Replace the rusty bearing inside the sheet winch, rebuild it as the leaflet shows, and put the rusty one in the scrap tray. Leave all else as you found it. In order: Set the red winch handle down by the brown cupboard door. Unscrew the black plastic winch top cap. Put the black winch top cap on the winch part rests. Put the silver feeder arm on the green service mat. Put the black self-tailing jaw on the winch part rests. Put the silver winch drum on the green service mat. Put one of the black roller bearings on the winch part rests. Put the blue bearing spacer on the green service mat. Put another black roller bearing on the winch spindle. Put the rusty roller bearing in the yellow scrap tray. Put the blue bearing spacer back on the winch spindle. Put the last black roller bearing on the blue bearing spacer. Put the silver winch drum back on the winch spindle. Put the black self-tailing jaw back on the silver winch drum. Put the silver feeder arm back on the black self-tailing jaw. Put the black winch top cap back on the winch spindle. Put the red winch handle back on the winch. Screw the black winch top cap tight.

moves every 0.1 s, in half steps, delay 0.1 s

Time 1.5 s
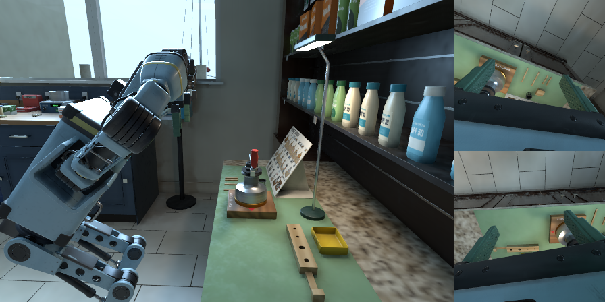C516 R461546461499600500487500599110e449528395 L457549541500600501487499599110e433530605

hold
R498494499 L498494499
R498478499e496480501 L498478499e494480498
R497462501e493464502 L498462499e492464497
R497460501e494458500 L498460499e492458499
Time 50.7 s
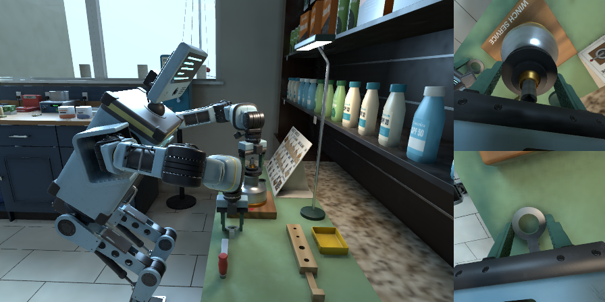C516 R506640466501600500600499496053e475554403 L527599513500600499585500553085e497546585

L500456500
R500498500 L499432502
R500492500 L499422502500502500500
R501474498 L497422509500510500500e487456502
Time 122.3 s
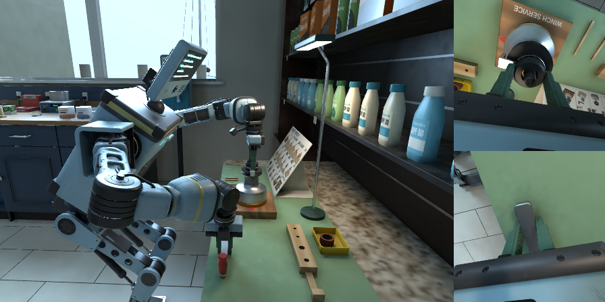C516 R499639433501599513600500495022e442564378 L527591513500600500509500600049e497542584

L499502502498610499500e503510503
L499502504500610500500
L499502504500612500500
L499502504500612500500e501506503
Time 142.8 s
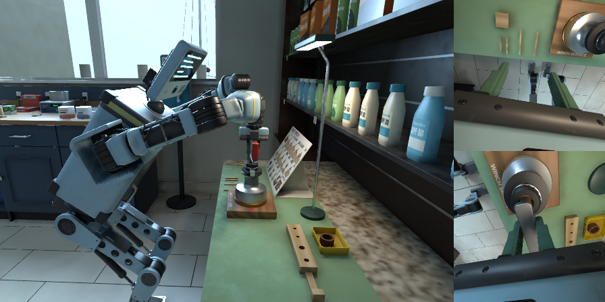C516 R528584504498600491600501497022e487529445 L517564563500600500484500401068e480534626

R500512500496500499500
R500510500
hold
hold
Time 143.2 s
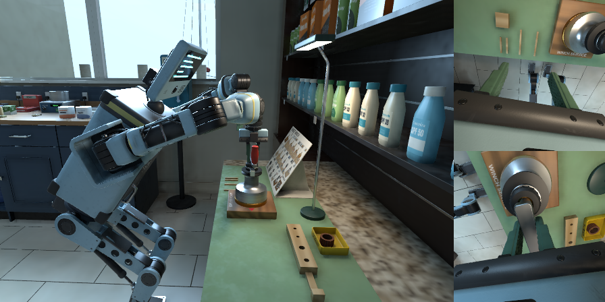C516 R528585504500600491600500497022e487530445 L517563563500600500484500401068e480534626

R498506499497498501522
hold
R500504500
R500492500
R500474500
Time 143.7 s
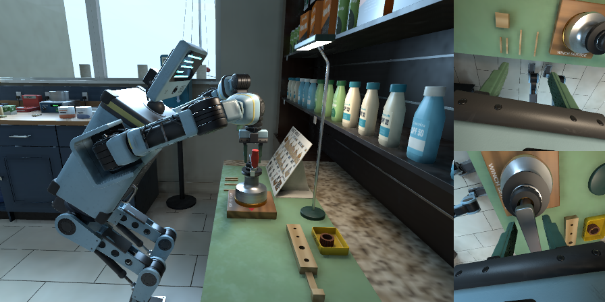C516 R528586504500600490600500498044e487530445 L517564563500600500484500401068e480534626

R497454497
R487444483e483468483
R472444465503502499500e475464457
R454462444504502499500e470472428
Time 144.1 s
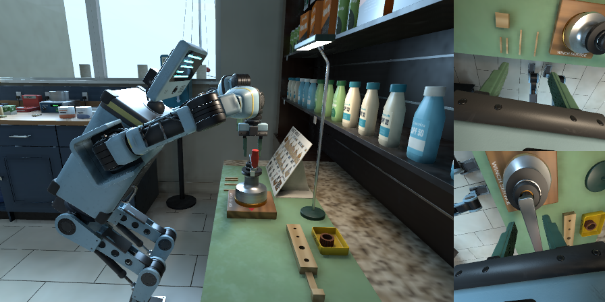C516 R527578503500600490600500498044e485526444 L517564563500600500484500401068e480534626

R442480429504500499500
R436482422504500499500
R434476422504500501500
R434466422504500501500e457512411
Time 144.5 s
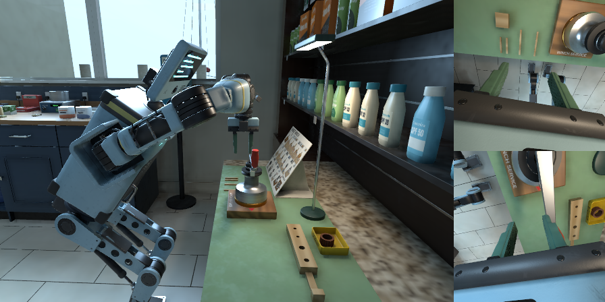C516 R515571489501600494600499497044e478522426 L517564563500600500484500401068e480534626

R436460422504500501500
R436458422504500501500
R435456424504500501500
R437456425504500501500
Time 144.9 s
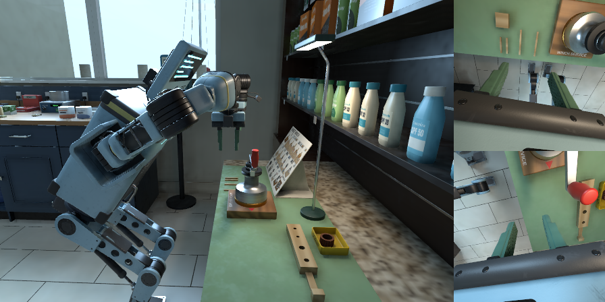C516 R501563472500600497600499497044e467523407 L517564563500600500484500401068e480534626

R440458428e449522440
R453468441502500501500
R466478458
R482488479
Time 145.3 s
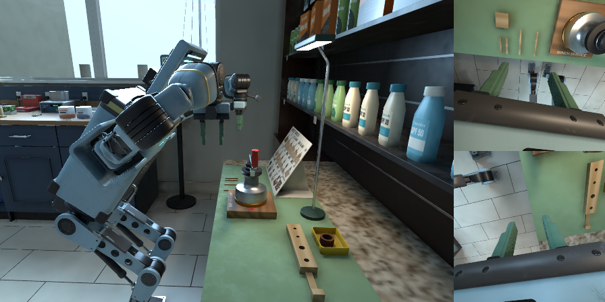C516 R488555458501600500600499497044e455527394 L517563563500600500484500401068e480534626

hold
R500500500
hold
hold
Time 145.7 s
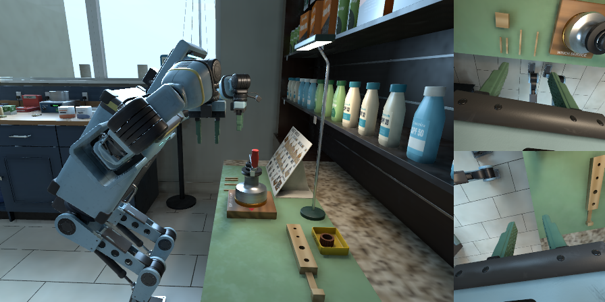C516 R486553455500600500600500497044e453527392 L517564563500600500484500401068e480534626

hold
hold
hold
hold
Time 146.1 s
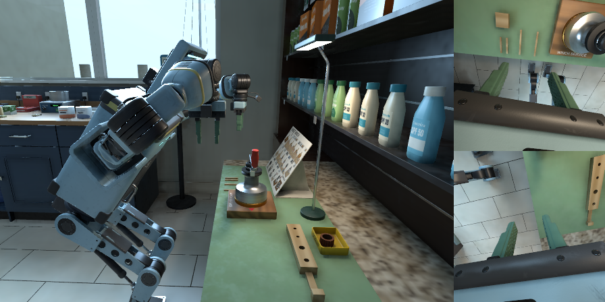C516 R486553455500600500600500497044e453527392 L517564563500600500484500401068e480534626

hold
hold
hold
hold
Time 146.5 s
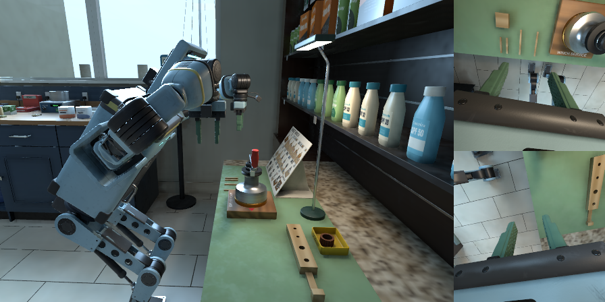C516 R486553455500600500600500497044e453527392 L517564563500600500484500401068e480534626

done
